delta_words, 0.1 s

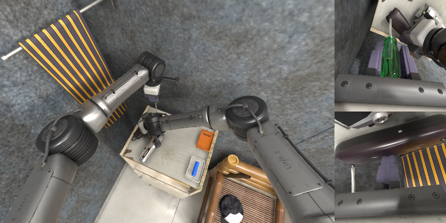R -104 714 352, -33 82 47, -82 0 -58, 0. L -54 566 404, 0 100 0, -16 0 -99, 28. Base. Head -10 60. Camera 767, 0 87 50, 100 0 0

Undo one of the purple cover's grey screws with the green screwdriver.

R right 1 down 4 near 1 tipaway 0 open 1 L away 1 cw 28 close 28 B500500500
